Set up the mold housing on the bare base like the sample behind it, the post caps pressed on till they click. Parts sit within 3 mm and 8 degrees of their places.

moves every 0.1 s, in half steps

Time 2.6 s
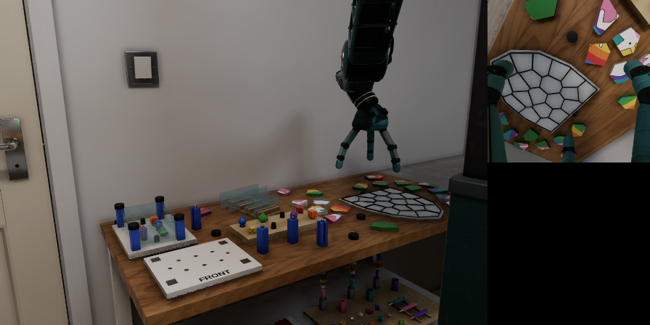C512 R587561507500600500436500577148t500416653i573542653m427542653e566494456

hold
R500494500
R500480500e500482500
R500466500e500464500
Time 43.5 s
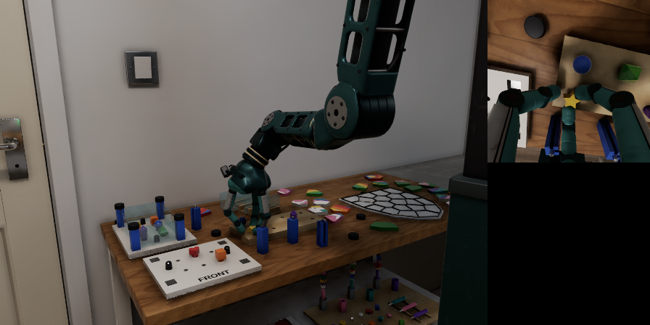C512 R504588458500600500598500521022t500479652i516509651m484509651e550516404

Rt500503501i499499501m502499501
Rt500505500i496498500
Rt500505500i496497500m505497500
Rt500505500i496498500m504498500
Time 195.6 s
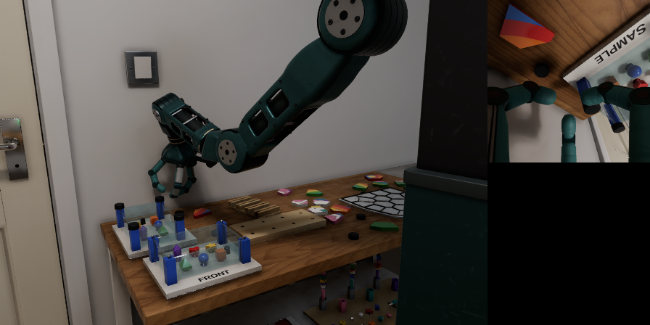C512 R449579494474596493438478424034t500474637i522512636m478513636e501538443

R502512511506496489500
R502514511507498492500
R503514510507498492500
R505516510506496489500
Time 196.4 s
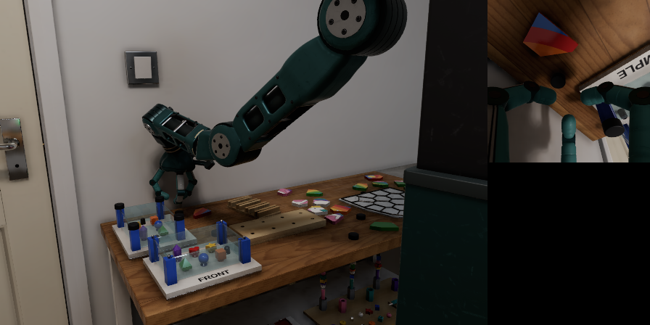C512 R451586500488599501440494420034t500474637i522512636m478513636e498535443

R504516512505496491500
R504516514506498489500
R504516514506498489500
R504518514505498491500
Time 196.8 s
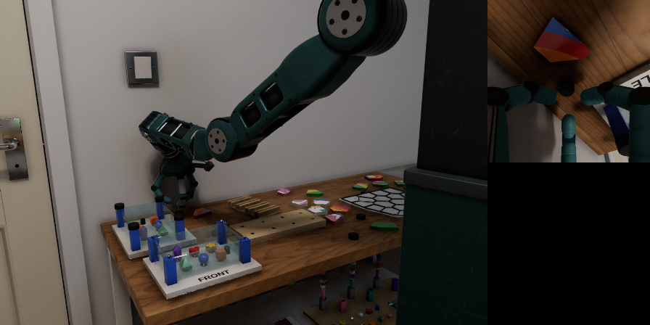C512 R452589502494600504441500419034t500474637i522512636m478513636e496532443

R501510509504498495500
hold
hold
hold
R503518499
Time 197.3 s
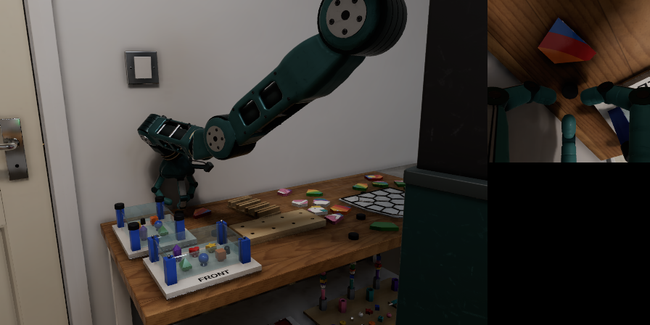C512 R452590503497600506442503419034t500474637i522512636m478513636e495531444

R503536499
R503536499
R500522500
R499512502
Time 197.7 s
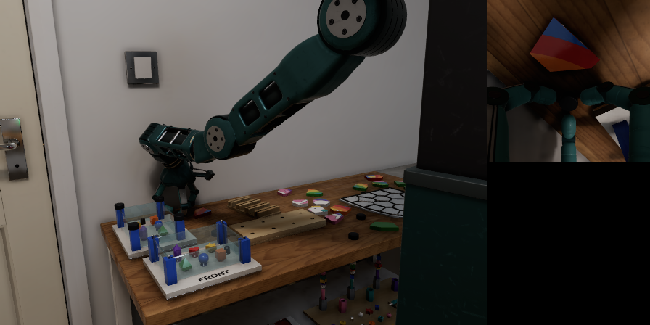C512 R453596503497600506442503419034t500474637i522512636m478513636e495531444

R500504500
hold
hold
Rt500502500i498499500m502499500
Rt500504500i496498500m504498500
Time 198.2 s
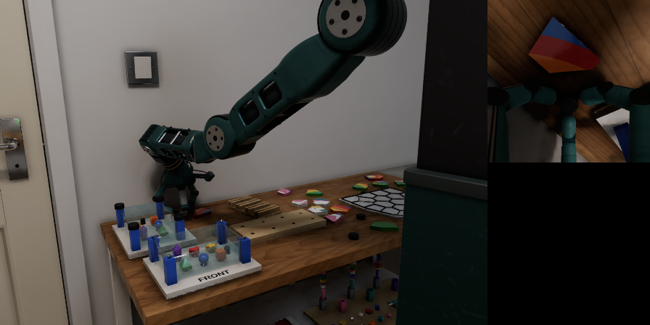C512 R453596503497600506442503419034t500474637i522512636m478513636e495531444

Rt500504500i496498500m504498500
Rt500504500i496497500m504498500
Rt500504500i496497500m504498500
Rt500504500i496497500m504498500
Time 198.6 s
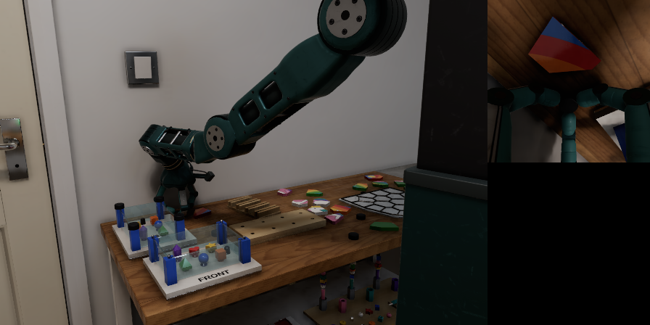C512 R453596503497600506442503419022t500480637i516509637m483510637e495531444

Rt500504500i498499500m504497500
Rt500502498i496497497m504497497
Rt500505495i491495493m509495493
R500502500t500508493i487492490m512493490
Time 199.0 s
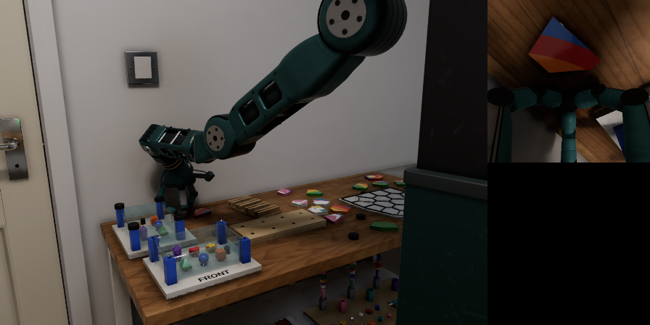C512 R453596503497600506442503419018t500482636i515508636m485509636e495531444

Ri488493491
R500496500
R500492500
R500488500
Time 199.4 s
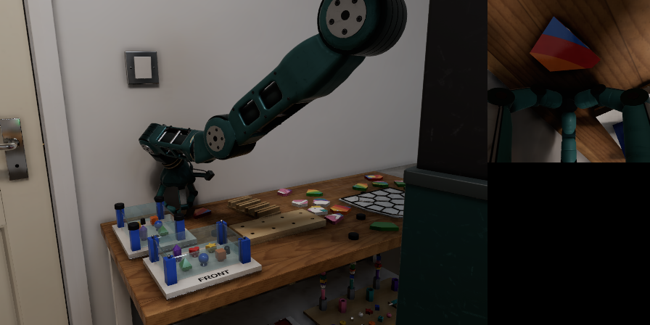C512 R452595503496600506442503419018t500482635i515508636m485509636e495531444

R500488500
R500492500
R500496500
hold
hold
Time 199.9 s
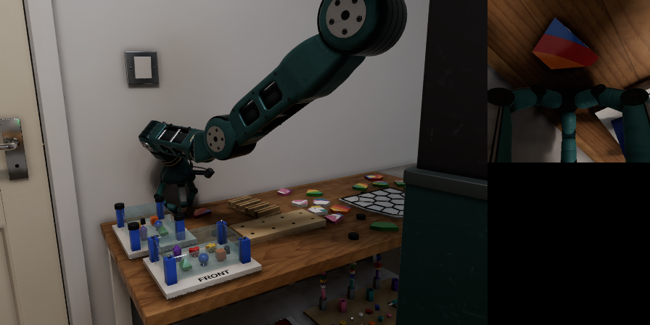C512 R453594503497600506442503419018t500482635i515508636m485509636e495531444

hold
R500492500e501494498
R500476500e501478498
R500460500e501464498
R500448500e501458498
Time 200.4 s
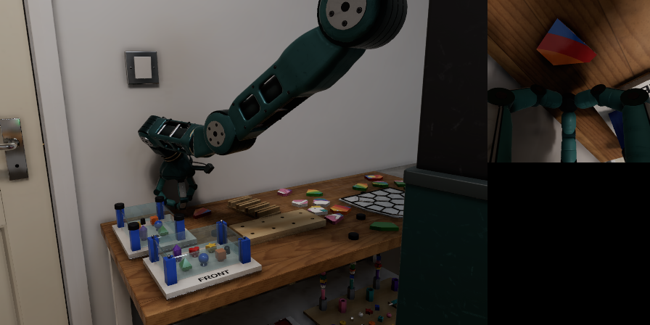C512 R452590503496600506442503419018t500482635i515508636m485509636e495528444

R500448500e501460498
R500454500e501460498
R500460500e501460498
R500462500e501460498
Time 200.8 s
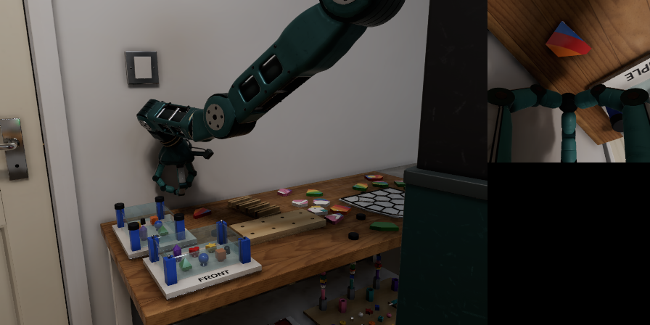C512 R453580503496600506442503419018t500482635i515508636m485509636e495519444

R500462500e501460498
R500462500e500460500
R500462500e500460500
R500466500e500460500
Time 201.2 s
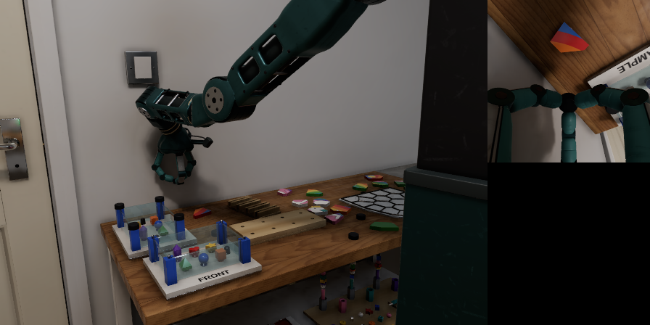C512 R452572503496600506442503419018t500482635i515508636m485509636e495511444

R500478500e500464500
hold
hold
hold
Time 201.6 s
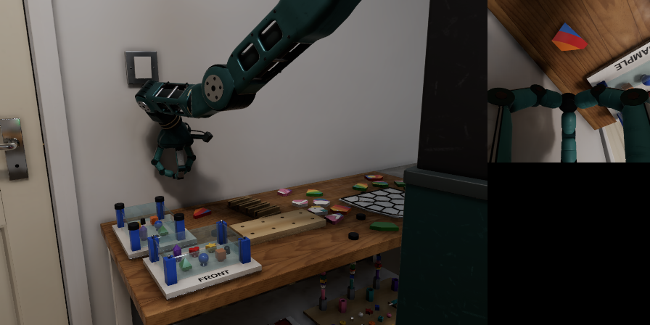C512 R453569503497600506442503419018t500482635i515508636m485509636e495507444

hold
hold
R500486487500496500500
R502474469500490500500t500507496
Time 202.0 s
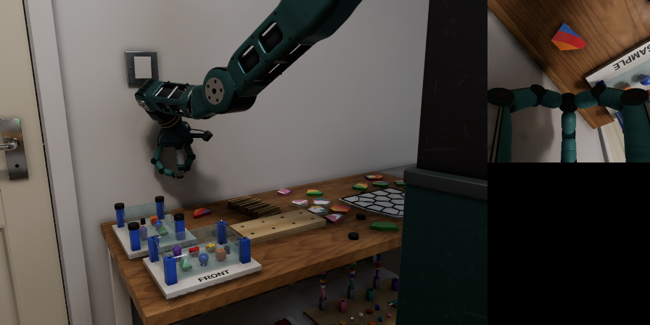C512 R452567502496600506443503418018t500482635i515508636m485509636e496508443

R502478439501482498500
R502494414501472498500
R501506392499464497500
R503510382498460499500
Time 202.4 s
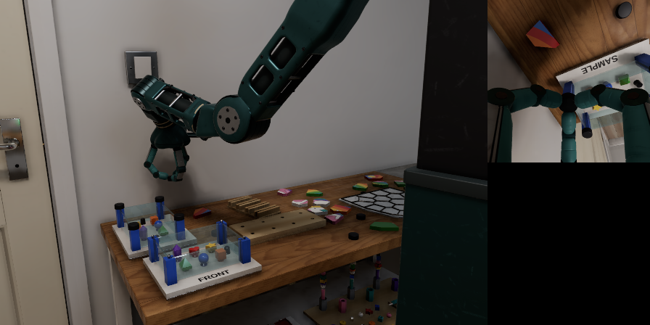C512 R453566487496600506458504409018t500482636i515508636m485509636e502521431

R504510379498458499500
R504510379498458499500
R504510379498458499500
R502512378498458499500
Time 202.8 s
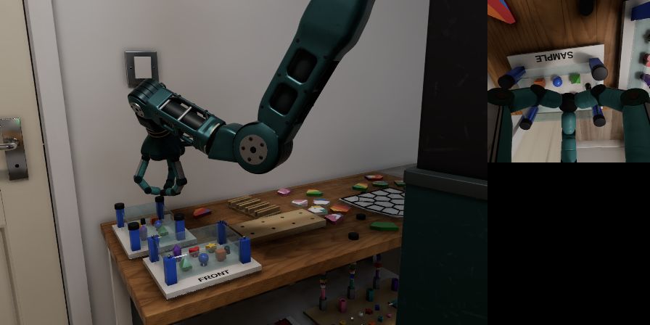C512 R454568461495600504487503401018t500482636i515508636m485509636e511532416

R501512380498458499500
R503512382498460499500
R504514391498462499500
R504518404498466499500
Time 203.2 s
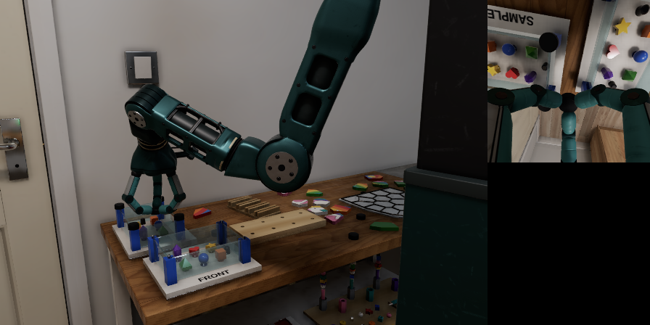C512 R455571435495600502519503402018t500482636i515508636m485509636e521537406

R503526431498476499500
R501530460498488499500
R499522485
hold
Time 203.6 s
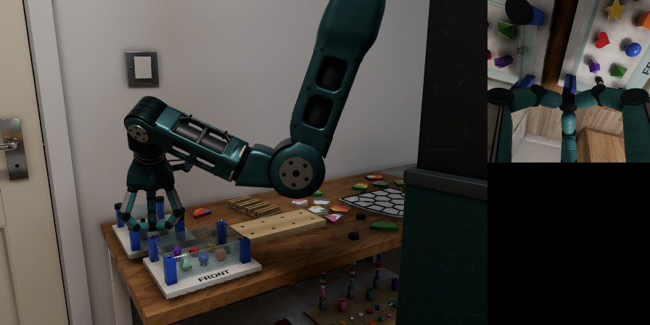C512 R455576427495600501527502404018t500482636i515508636m485509636e525539402

R500502500499500502500
R500500500
hold
hold
hold
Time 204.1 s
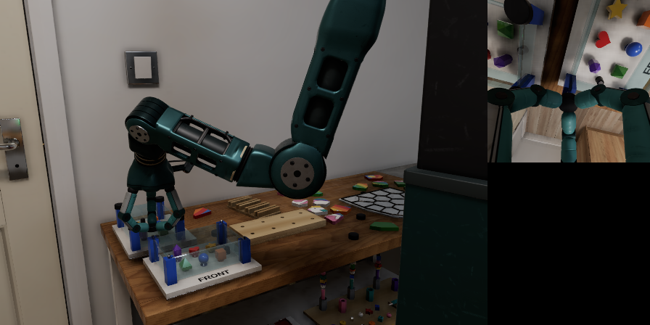C512 R455576427495600501527502404018t500482636i515508636m485509636e525539402

R499502502
R500506500
R498510499
R498512499498502499500
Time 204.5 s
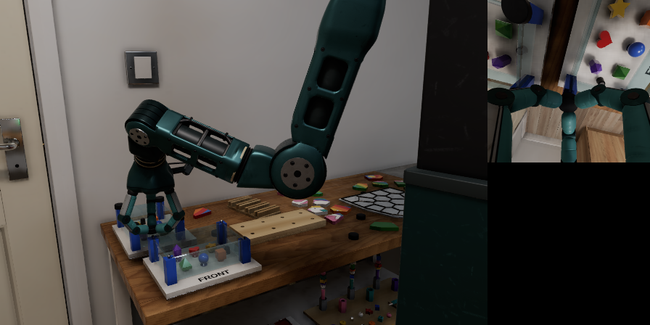C512 R455577427495600501527502404018t500482636i515508636m485509636e525539402

R498512499
R500512500
R500512500
hold
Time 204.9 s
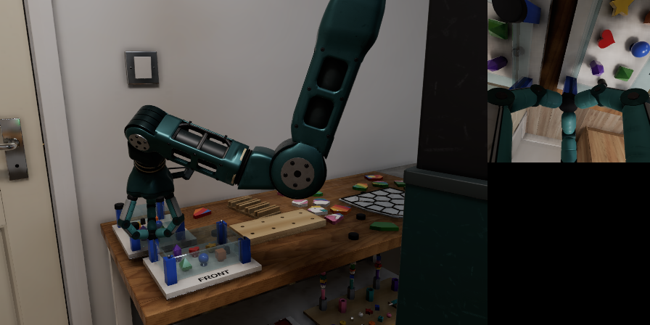C512 R454580427495600500526502404018t500482636i515508636m485509636e525539402

hold
hold
R500514500t500508495i486491489m514492489
R500524500t500513492i481488484m519489484
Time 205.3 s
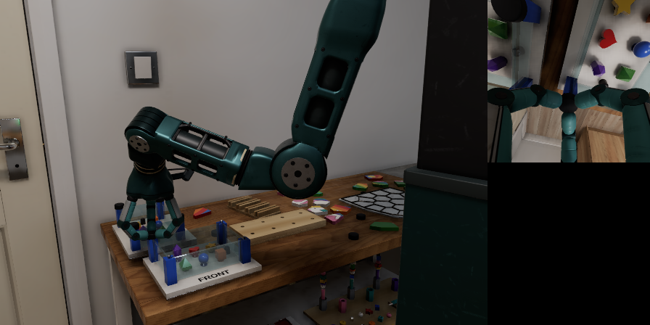C512 R454580427494600500526502404018t500482635i515509635m485509635e526539402

R503530499i481488483m519489484
R503536499t500514490i480489484
R502536501
R502530501t500514491m519489486
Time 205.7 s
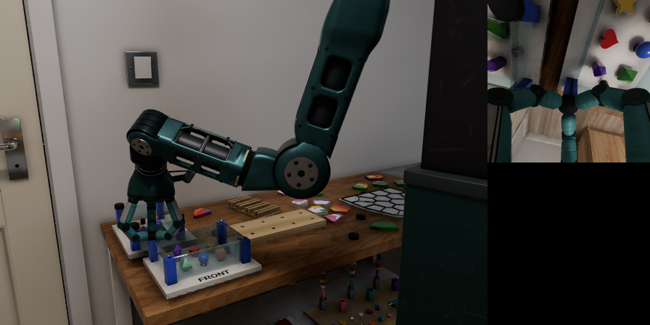C512 R454581427493600501526503404019t500482634i515509634m485509633e526539402

R502516501
R502504501
R500502500
hold
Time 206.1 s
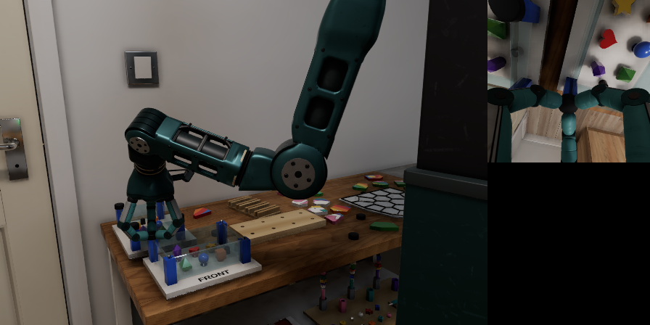C512 R454581427495600500526502404018t500482635i515509635m485509634e526539402

hold
R502502501t500511493i485491489m515491489
Rt500504498i494497497m506497497
R500500500t500499500i500500499m499500500
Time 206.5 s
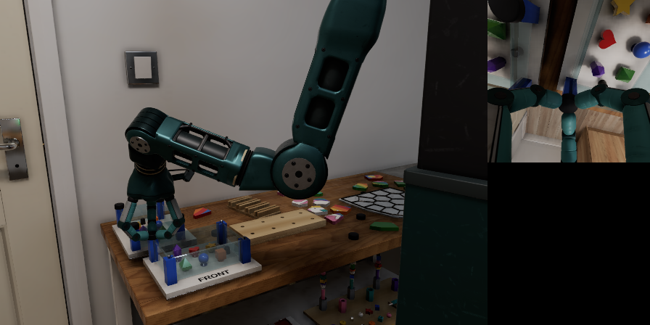C512 R454581427495600500526502404018t500482635i515509635m485509635e526539402

Rt500498500i501501500
Rt500498500i502501500m498501500
R500498500t500498500i502501500m498501500
R500492500t500495500i504503500m496503500
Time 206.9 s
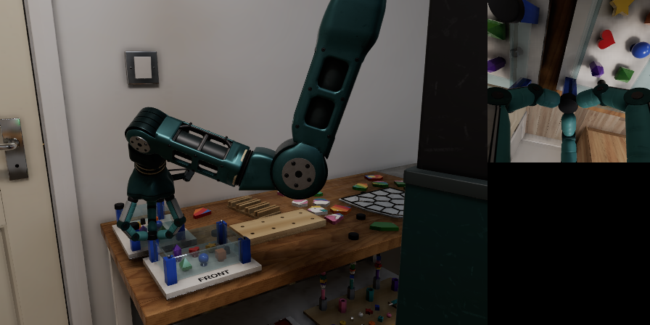C512 R454580427495600500526502404024t500479635i517510635m483510635e526539402

R499486502t500496501i504503501m496503501
R499478502t500497501
R502470501i502501501m498501501
R516464503500502500500
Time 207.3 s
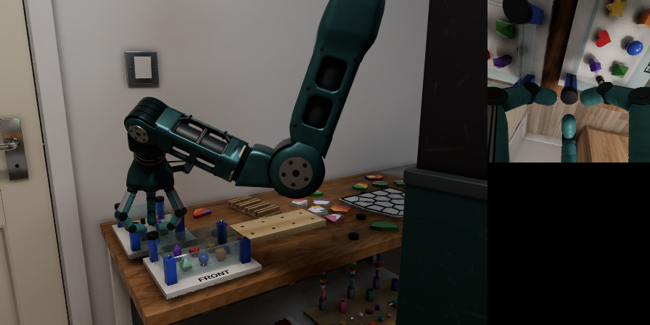C512 R454576427495600500526502404032t500475636i521512636m479512636e525539402

R537466511500508500500
R567482519498524499500
R595498526498540499500
R615512534497552497500
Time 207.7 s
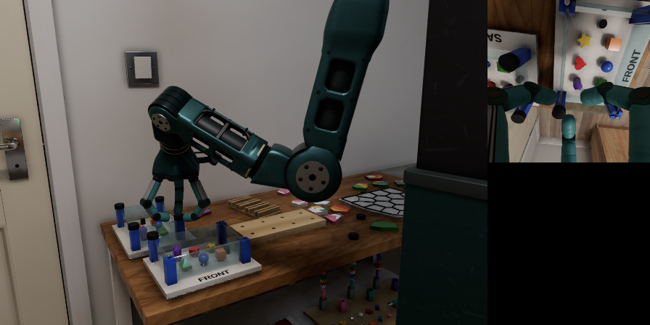C512 R470572431494600500506501400033t500475636i521512636m479512636e532540403

R627516538497556497500
R632518540497560497500
R635518538499560497500
R633518538499560497500
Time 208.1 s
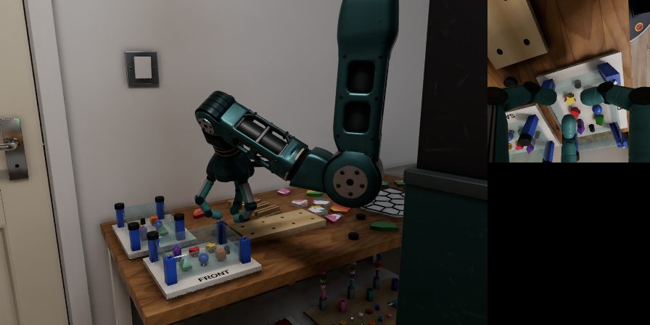C512 R494575438496600500470498405033t500475636i521512636m479512636e548542400

R633518538499560496500
R632520540499560496500
R632520540499560496500
R632518540499560496500
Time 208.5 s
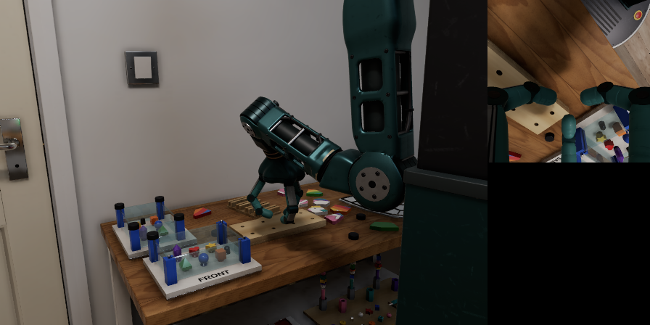C512 R524580447497600500429498429033t500475636i521512636m479512636e558541392

R632518540499560496500
R632518540499560496500
R630520539499560496500
R622520538501556496500
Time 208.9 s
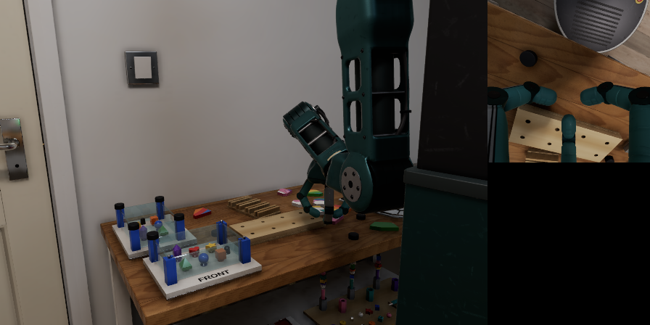C512 R548583454498600499408498460033t500475636i521512636m479512636e553541387

R608524535501548496500
R576532524501530496500
R545538516501514496500
R521526507
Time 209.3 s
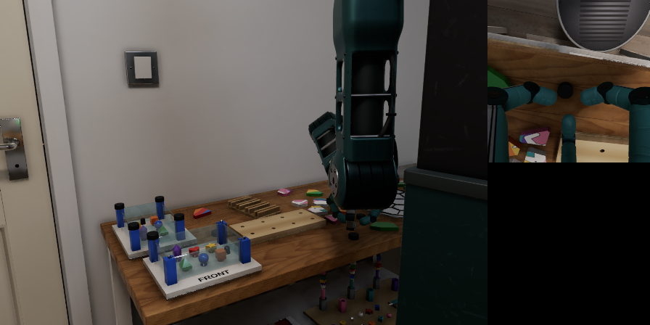C512 R565589459499600500401499483033t500475636i521512636m479512636e549542391

hold
hold
hold
R499520502
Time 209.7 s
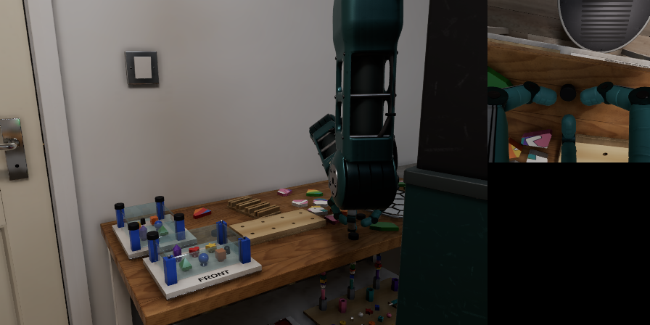C512 R565590459500600500401500483033t500475636i521512636m479512636e549542391

R501536504498500499500
R501536503
R501524503
R500512500
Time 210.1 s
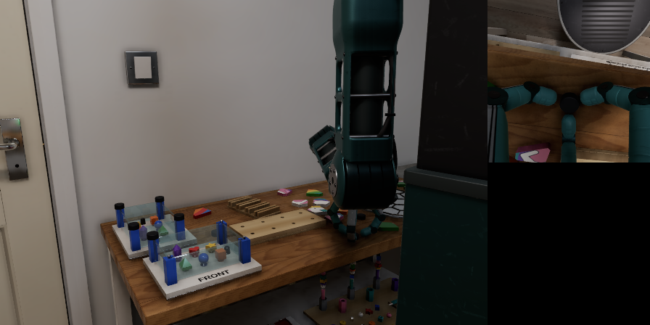C512 R566597460500600499401500483033t500475636i521512636m479512636e549542391

hold
hold
R500500500t500506500i496498500m504498500
hold
Ri496498500
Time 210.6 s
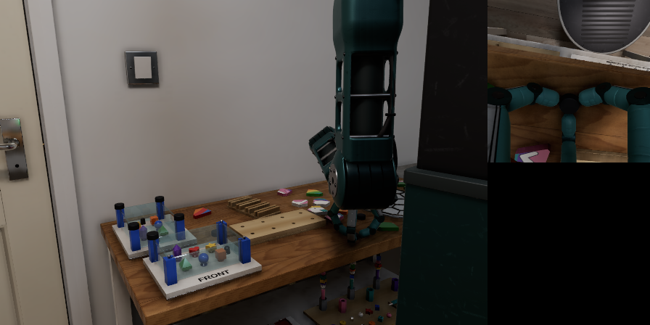C512 R566597460500600500401500483026t500479636i519511636m481511636e549542391

Rt500503500i496498500m504498500
Rt500503500i496498500
Rt500501500i499500500m504498501
Rt500500499i497498498m502499499
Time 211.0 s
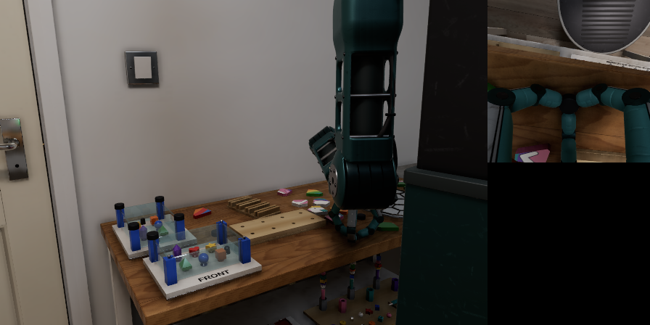C512 R566597460500600500401500483021t500481637i517510637m484509637e549542391

Rt500504496i492495494m507496494
Rt500508494i488493491m511494491
Rt500508495i488493492
R500498500
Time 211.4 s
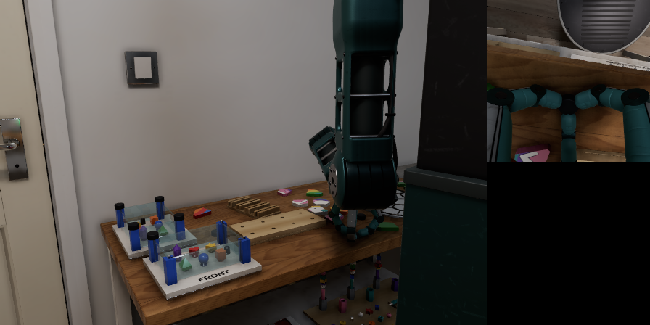C512 R566597460500600500401500483018t500482635i515509635m485509635e549542391

R500494500i489494493
R500490500
R500486500
R494478500500496500500
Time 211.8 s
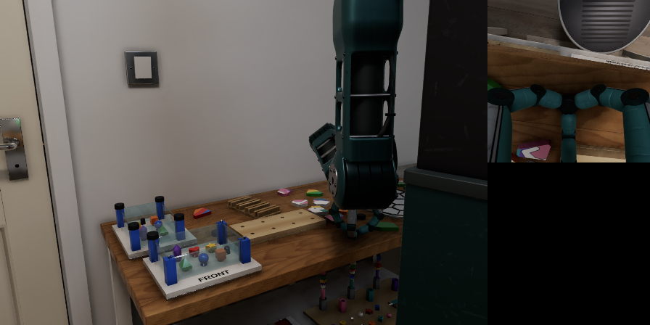C512 R566595460500600500401500483018t500482635i515509635m485509635e549542391

R482466496500490500500
R458462492500472500500
R430464488500450500500
R404470484500430500500
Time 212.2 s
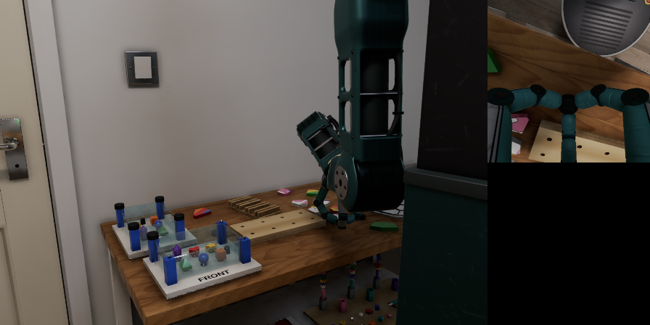C512 R555587458501600500409501459018t500482635i515509635m485509635e551541388

R388472482499416502500
R378472479499410502500
R376472480499408502500
R376472480499408502500
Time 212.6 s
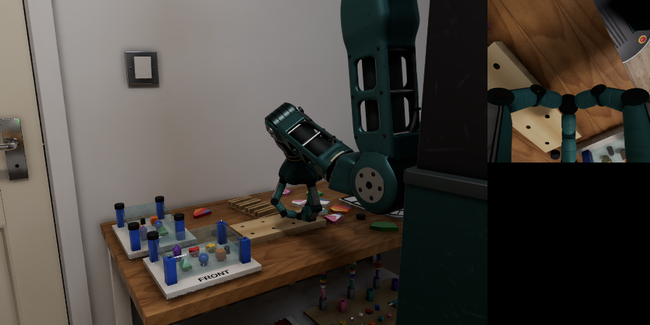C512 R531581454501600500451501413018t500482635i515509635m485509635e558541386

R376470480499408502500
R374470479499408504500
R374472479499408504500
R379474481499412502500i490493494m510493493
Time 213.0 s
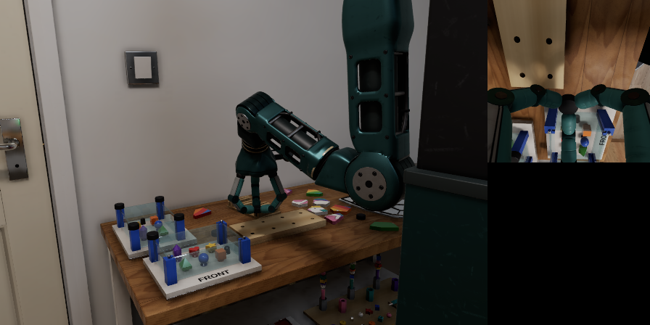C512 R505575449501600501513500401018t500482635i515508635m485509635e557542393

R390478483499418502500
R409492488499436502500i490493493m510493492
R437512491499462502500i490493493m510493492
R466520495499482502500i490493493m510493492
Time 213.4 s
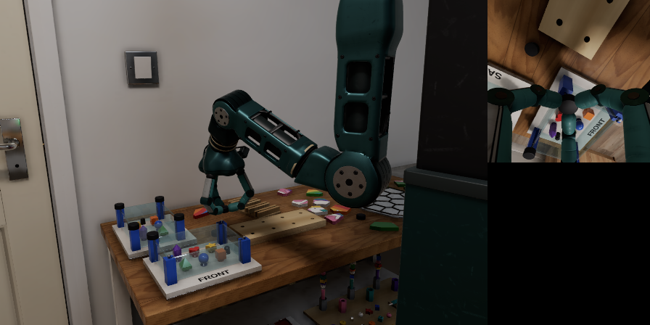C512 R489575447501600501550500413018t500482635i515508635m485509635e550542399

Ri490493493m510493492
Ri490493493m510493492
Ri490493493m510493492
Ri490493493m510492492
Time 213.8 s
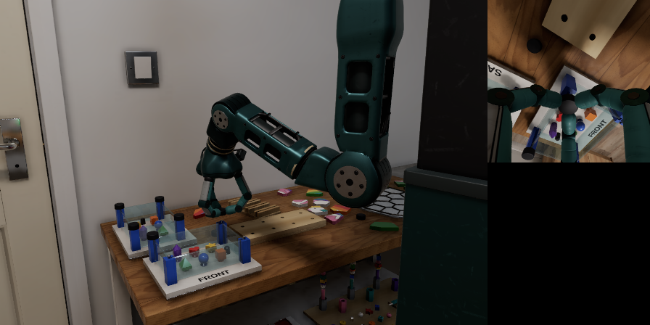C512 R488576447500600501551500414018t500482635i515508635m485509635e550542399

R499504502i491493493m510492492
R500508500497500501500i491493493m510492492
R502512501496500501500i491493493m510492492
R502512501496500501500i491493493m510492492
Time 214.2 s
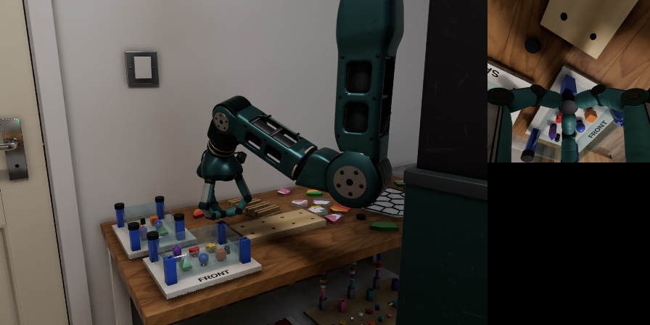C512 R488578447500600499551499414018t500482635i515508635m485509635e550542399

R500512500497500501500i491493493m510492492
R500512500i491493493m510492492
R500512500i491493493m510492492
R500510500i491493493m510492492
